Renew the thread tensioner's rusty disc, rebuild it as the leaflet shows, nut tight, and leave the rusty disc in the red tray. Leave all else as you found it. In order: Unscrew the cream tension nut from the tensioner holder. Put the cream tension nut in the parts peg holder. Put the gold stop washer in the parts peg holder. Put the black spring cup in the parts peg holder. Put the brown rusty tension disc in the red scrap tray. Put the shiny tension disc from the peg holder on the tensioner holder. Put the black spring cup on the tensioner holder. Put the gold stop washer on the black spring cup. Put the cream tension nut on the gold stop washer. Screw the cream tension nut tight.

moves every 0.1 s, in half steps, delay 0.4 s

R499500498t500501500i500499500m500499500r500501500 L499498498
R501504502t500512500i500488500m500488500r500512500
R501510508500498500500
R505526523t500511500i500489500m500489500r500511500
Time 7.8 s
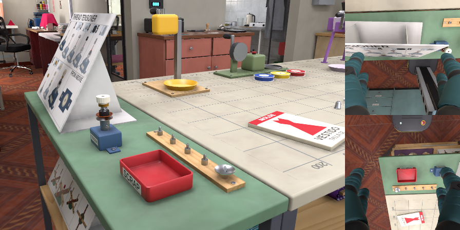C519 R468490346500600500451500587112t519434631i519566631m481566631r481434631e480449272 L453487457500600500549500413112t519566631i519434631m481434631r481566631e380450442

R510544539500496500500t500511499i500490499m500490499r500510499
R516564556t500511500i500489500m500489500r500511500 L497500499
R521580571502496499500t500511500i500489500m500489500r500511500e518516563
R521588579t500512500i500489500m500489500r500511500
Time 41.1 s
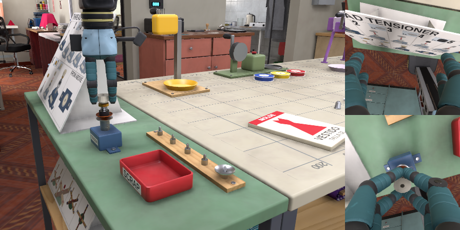C519 R466542406500600500522500403000t519495630i519506631m481506630r481494630e494480335 L431487474500600500564500423112t519566631i519434631m481434631r481566631e362450446

R501498497500504500500t499493500i500505499m500506500r500494500
R501498497500512500500t500491501i500509500m500509501r500491501
R499498498500546500500t500492501r500491501e498494501
R499498498502588499500m500507501r500492501
R499500496502620499500m500503500r500497500e496486501
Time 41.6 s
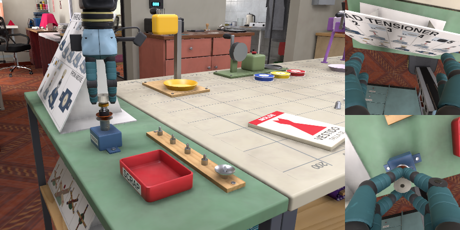C519 R466542406500600500522500402000t519494630i519506631m481506630r481494630e494480335 L431487474500600500563500423112t519566631i519434631m481434631r481566631e362450446

R499500496500638500500m500501500
R499498496500644500500m500499500r500501500
R499498498500646500500e493482504
R499500498500646500500
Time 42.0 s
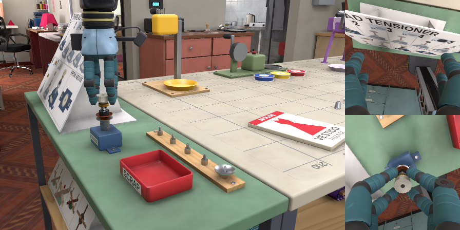C519 R467542406500600500501500400013t519485631i519514631m481515631r481485631e494479335 L431487474500600500563500423112t519566631i519434631m481434631r481566631e362450446

R499500498500648500500
R499498496500648500500e494484502
R501498496500648500500
R499498496502646499500e494480500
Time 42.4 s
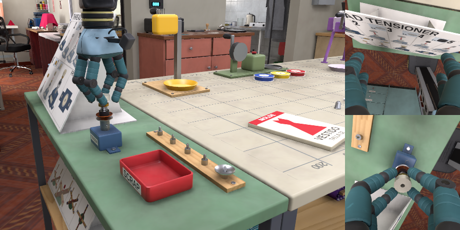C519 R466542406500600500430500429014t519485631i519515631m481515631r481484631e493477335 L431487474500600500564500423112t519566631i519434631m481434631r481566631e362450446

R501500497502646499500
R499500498500648500500e492482502
R499498498500648500500
R499498496500648500500e490480503
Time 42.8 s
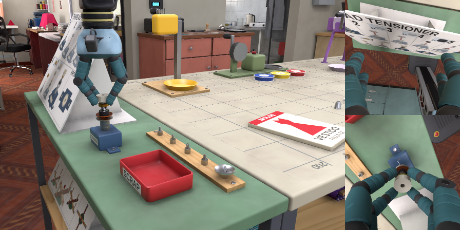C519 R466542406500600500400500503014t519485631i519515631m481515631r481485631e492474335 L431487474500600500563500423112t519566631i519434631m481434631r481566631e362450446

R499498496502646499500
R501498496502646499500e488476502
R501498497502648499500
R501498497502648499500e485474505
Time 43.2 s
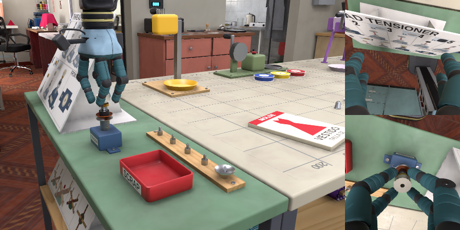C519 R466542406500600500435501576014t519485631i519515631m481515631r481485631e491471335 L431487474500600500563500423112t519566631i519434631m481434631r481566631e362450446

R499498498502648499500
R499498498503646501500e483472505
R499500496501646502500
R499498496500648500500
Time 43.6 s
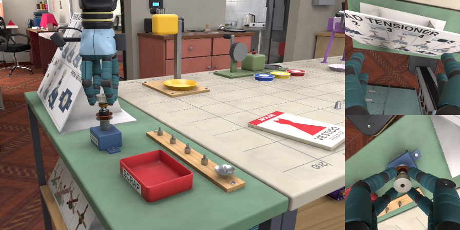C519 R466542406501600500511500599014t519485631i519515631m481515631r481485631e489467335 L431487474500600500564500423112t519566631i519434631m481434631r481566631e362450446

R499498496500648500500e477472507
R501498497502648499500
R501500497502646499500e473468507
R499498496502646499500
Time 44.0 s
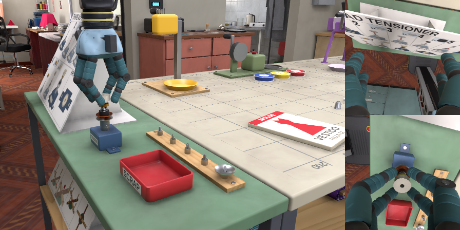C519 R466542406500600500581500559014t519485631i519515631m481515631r481485631e487463336 L431487474500600500563500423112t519566631i519434631m481434631r481566631e362450446

R499498496500640500500
R499498498500602500500
hold
hold
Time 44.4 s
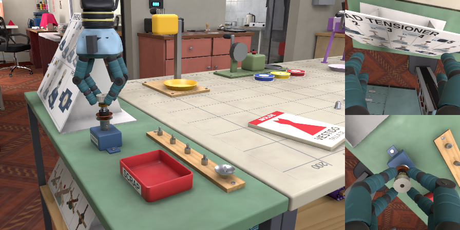C519 R466542406500600500598500480014t519485631i519515631m481515631r481485631e483458337 L431487474500600500564500423112t519566631i519434631m481434631r481566631e362450446

hold
R499498496500502500500
hold
hold
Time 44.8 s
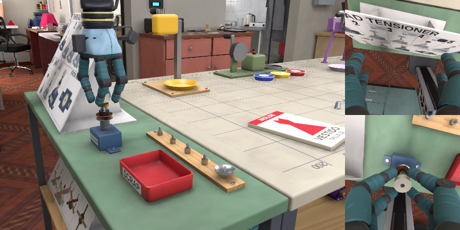C519 R466542406500600500568500426014t519485631i519515631m481515631r481485631e480454338 L431487474500600500564500423112t519566631i519434631m481434631r481566631e362450446

hold
R501500497t500505500i500495500m500495500r500505500
R501500497500498500500
R501500497500496500500t500505500i500495500m500495500r500505500
Rt500506500i500495500m500495500r500505500
R499498496502496499500t500505500i500495500m500495500r500505500
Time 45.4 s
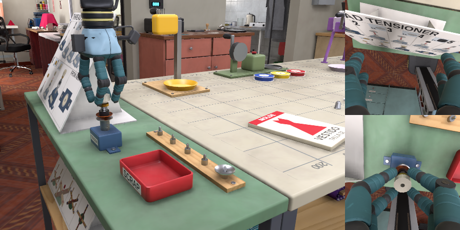C519 R466542406500600500565500424014t519485631i519515631m481515631r481485631e480454338 L431487474500600500563500423112t519566631i519434631m481434631r481566631e362450446

R499498496502490499500t500505500i500495500m500499500r500506500e497498503
R499498498500454500500t500502499i500497499m500496499r500503499
R499500498500414500500t500505497i500493496m500492496r500507496
R501500497500382500500t500506496i500491495m500490495r500508495e524528497
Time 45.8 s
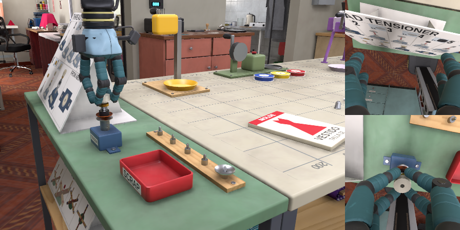C519 R466542406500600500567500425003t519491631i519510631m481510631r481490631e480454338 L431487474500600500564500423112t519566631i519434631m481434631r481566631e362450446

R501498496500364500500i500490495m500490495r500509495
R499498498500356500500t499507497i500489495m500489495r500511495
R499498498500354500500i500488494m500488494r500512494e524532497
R499498498500354500500
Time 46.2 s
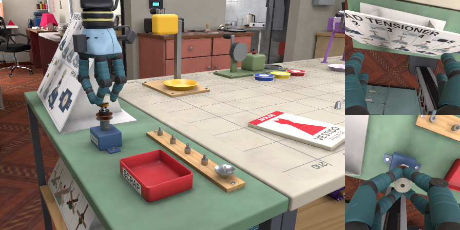C519 R466542406500600500581500441000t519494631i519508631m481507631r481493631e481455337 L431487474500600500563500423112t519566631i519434631m481434631r481566631e362450446

R499498498500354500500t500507497m500489495e520528496
R499498496500352500500
R499498496500352500500e516528497
R501498496500352500500
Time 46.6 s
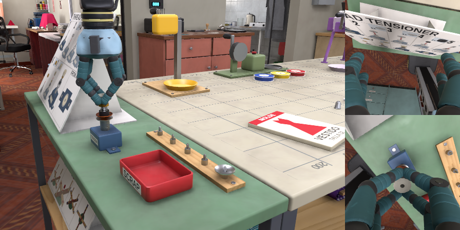C519 R466542406500600500600500504000t519495630i519507631m481505630r481493630e485460336 L431487474500600500563500423112t519566631i519434631m481434631r481566631e362450446

R499498496498354501500e512526498
R499498496498354501500
R501498497498354501500e511524501
R501498497500352500500
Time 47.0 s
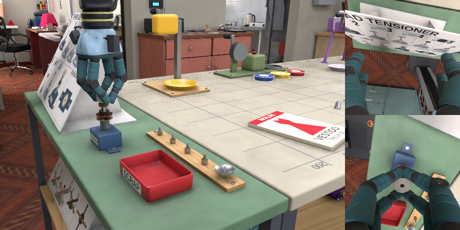C519 R466542406501600500556500583000t519495630i519507631m481505630r481493630e488465336 L431487474500600500563500423112t519566631i519434631m481434631r481566631e362450446

R501498497500352500500e508520499
R499500498500352500500
R499498498500352500500
R501500497500352500500e506520500
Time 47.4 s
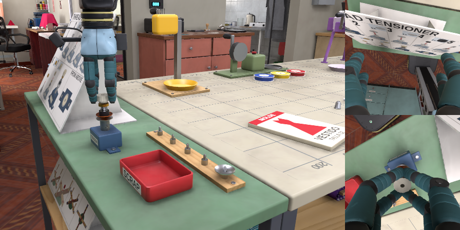C519 R466542406500600500478500598000t519496630i519507631m481505630r481493630e490469335 L431487474500600500563500423112t519566631i519434631m481434631r481566631e362450446

R501498497500352500500
R501500496500354500500
R501500496500354500500e504516501
R499500496500352500500
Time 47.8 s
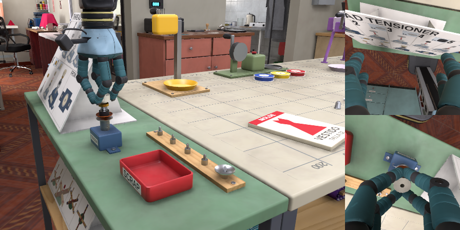C519 R466542406500600500413500549000t519496630i519507631m481505630r481493630e492473335 L431487474500600500564500423112t519566631i519434631m481434631r481566631e362450446

R499498496500352500500
R499498498500352500500e503514501
R501500497500352500500
R501500497500352500500
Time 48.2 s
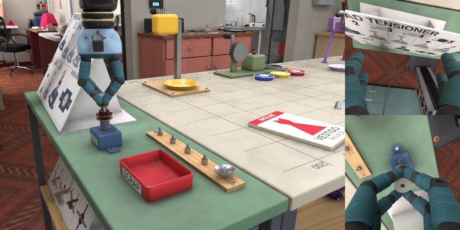C519 R466542406500600500405500470000t519496630i519507631m481505630r481493630e493476335 L431487474500600500563500423112t519566631i519434631m481434631r481566631e362450446

R501500496500360500500e502510499
R501500497500400500500
R501500497502444499500
hold
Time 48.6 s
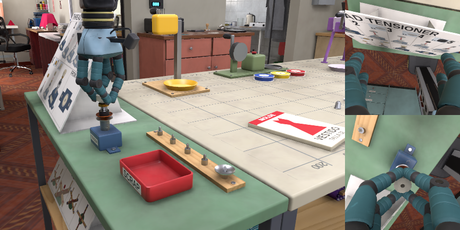C519 R466542406500600500458500409000t519496630i519507631m481505630r481493630e494478335 L431487474500600500563500423112t519566631i519434631m481434631r481566631e362450446

hold
R501500497500498500500
hold
hold
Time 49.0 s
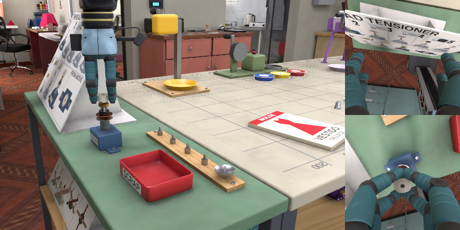C519 R466542406500600499519499402000t519496630i519507631m481505630r481493630e494479335 L431487474500600500564500423112t519566631i519434631m481434631r481566631e362450446

hold
Rt499505497i500489495m500491495r500510495
R501500497500504500500t499499499i500497498m500499498r500503498
Rt499492500i500505500m500507500r500495500
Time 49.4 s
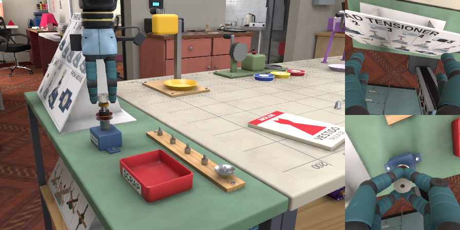C519 R466542406500600500523500403000t519496630i519507631m481505630r481493630e494479335 L431487474500600500564500423112t519566631i519434631m481434631r481566631e362450446

R501500497500512500500t500490501i500508501m500510501r500492501
R499498498502548499500i500508501m500510501r500491501
R499498496502588499500i500506501m500508501r500492501
R499498496502622499500i500503500m500503500r500497500e498490501
R499498496500638500500i500501500
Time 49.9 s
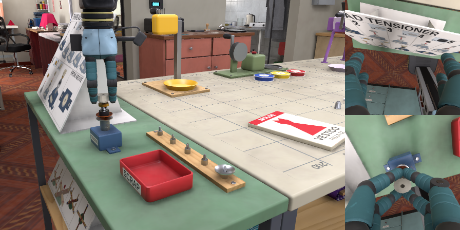C519 R466542406500600500522500402000t519493630i519507630m481507630r481493630e494479335 L431487474500600500563500423112t519566631i519434631m481434631r481566631e362450446

R499498498500644500500m500499500r500501500e495486504
R499500498500646500500
R499500498500648500500e494482502
R499500496500648500500
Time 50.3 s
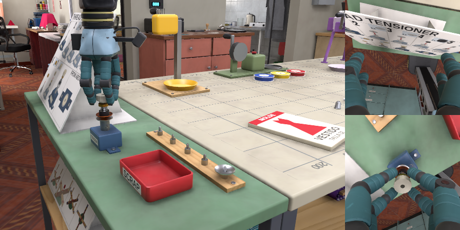C519 R466542406500600500483500401014t519485631i519515631m481516631r481484631e494479334 L431487474500600500563500423112t519566631i519434631m481434631r481566631e362450446

R499498496502648499500
R499498496500646500500e494482500
R501498497500646500500
R501498497500648500500
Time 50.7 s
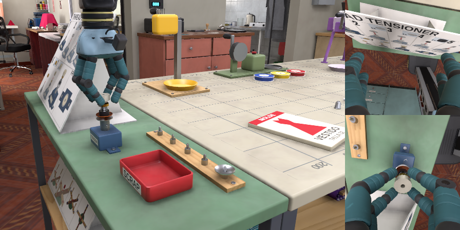C519 R466542406500600500417500445014t519485631i519515631m481516631r481485631e493477335 L431487474500600500563500423112t519566631i519434631m481434631r481566631e362450446

R501500497502648499500e492480502
R499498498502648499500
R499498498502646499500e490478503
R499498496500646500500
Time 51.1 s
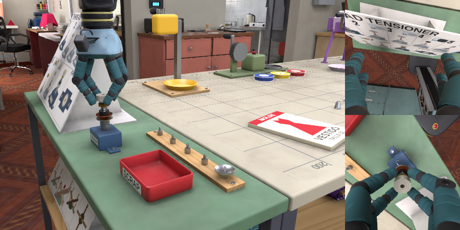C519 R466542406500600500403500524014t519485631i519515631m481516631r481485631e492473335 L431487474500600500564500423112t519566631i519434631m481434631r481566631e362450446

R499500496501648502500e489478504
R499500496502648499500
R501498497502648499500
R499498498502648499500e486474502
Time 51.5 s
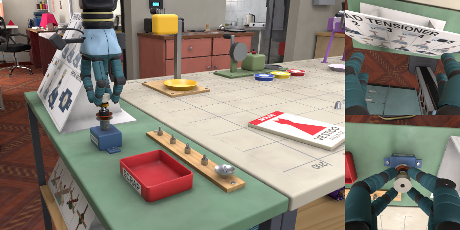C519 R466542406501600500452501588014t519485631i519515631m481516631r481485631e491470335 L431487474500600500563500423112t519566631i519434631m481434631r481566631e362450446

R499498498502646499500
R499498496502646499500e481472506
R499498496500646500500
R501498496500648500500e478470505
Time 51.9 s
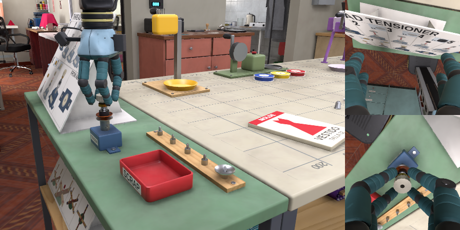C519 R466542406501600500532500595014t519485631i519515631m481516631r481485631e489466336 L431487474500600500564500423112t519566631i519434631m481434631r481566631e362450446

R501498497502648499500
R499498498502648499500
R499498498502648499500e473470507
R499500496500640500500
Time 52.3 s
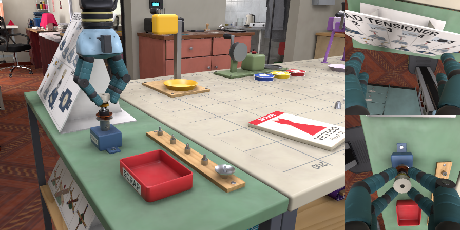C519 R466542406501600500591500541014t519485631i519515631m481515631r481485631e486462336 L431487474500600500564500423112t519566631i519434631m481434631r481566631e362450446

R501500496500602500500
hold
R499498498
hold
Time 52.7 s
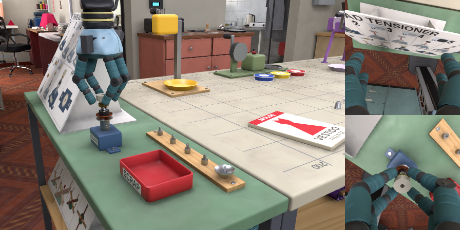C519 R466542406500600500592500460014t519485631i519515631m481515631r481485631e483457337 L431487474500600500563500423112t519566631i519434631m481434631r481566631e362450446

hold
hold
Rt500505500i500495500m500496500r500505500
R501500496500498500500
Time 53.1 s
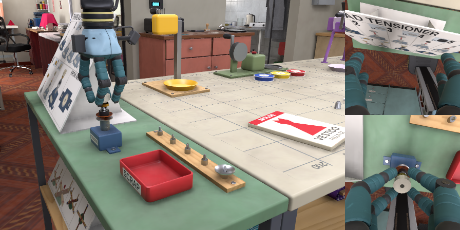C519 R466542406500600500566500425014t519485631i519515631m481515631r481485631e480455337 L431487474500600500564500423112t519566631i519434631m481434631r481566631e362450446

R501500496500496500500t500505500i500495500m500496500r500505500
Rt500505500i500495500m500496500r500505500
R499498498500496500500t500505500i500495500m500496500r500505500
R499498498500490500500t500505500i500495500m500496500r500500499
R499498498500456500500i500495500m500496500r500499500e506506500
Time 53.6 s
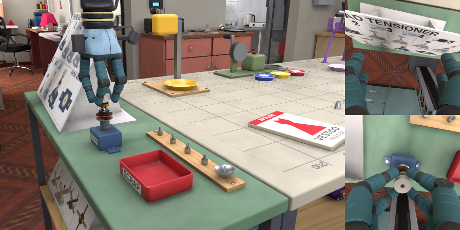C519 R466542406500600500566500424008t519488631i519513631m481513631r481488631e480455338 L431487474500600500563500423112t519566631i519434631m481434631r481566631e362450446

R499498498500418500500m500495500
R499498496500386500500t500503499i500495498m500497499r500504499
R499498498500370500500t500506497i500490495m500493496r500510496e523530495
R499498498500364500500t500510495i500485492m500489494r500515494
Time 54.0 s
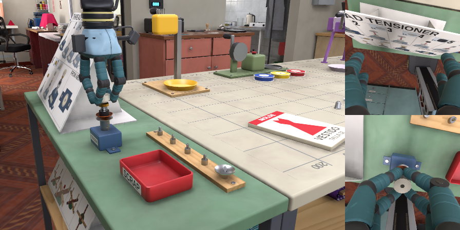C519 R466542406500600499568499426000t519493631i519508632m481509631r481491631e480455338 L431487474500600500564500423112t519566631i519434631m481434631r481566631e362450446

R499498498501362502500i500485492m500488494e522530495
R499498498501360502500
R499498498501360502500t499509496
R499498498500360500500e518528496
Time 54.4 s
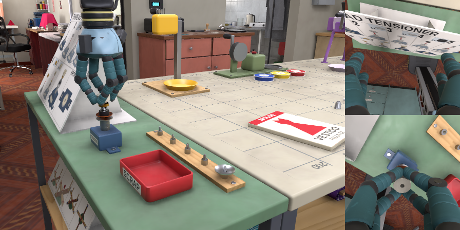C519 R466542406501600499596499471000t519495631i519507632m481506631r481492631e483458337 L431487474500600500563500423112t519566631i519434631m481434631r481566631e362450446

R499498496500360500500
R499498496500358500500e512522498
R499498496500358500500
R499496498500358500500
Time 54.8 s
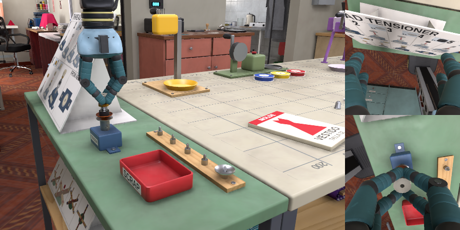C519 R466542406500600500588500547000t519495631i519506632m481506630r481494630e487463336 L431487474500600500563500423112t519566631i519434631m481434631r481566631e362450446

R499496498500360500500e510522499
R499496498500360500500
R499498496500360500500
R499498496500360500500e508520499
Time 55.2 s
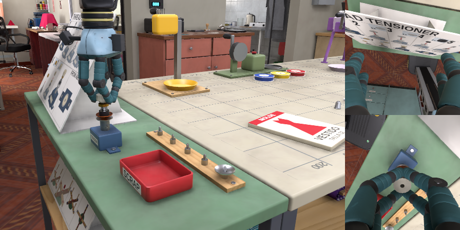C519 R466542406500600500538500593000t519495631i519507632m481506630r481494630e489467335 L431487474500600500564500423112t519566631i519434631m481434631r481566631e362450446

R501498496500360500500
R501496497500358500500
R501496497499358498500e504516501
R499496498500358500500
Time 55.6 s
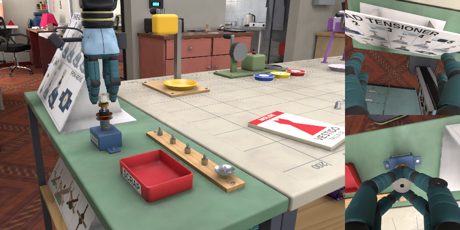C519 R466542406500600500452500588000t519495631i519507632m481506630r481494630e491471335 L431487474500600500563500423112t519566631i519434631m481434631r481566631e362450446

R499498496500360500500
R499498498500360500500e504518501
R499500496499366498500
R499498498499402498500
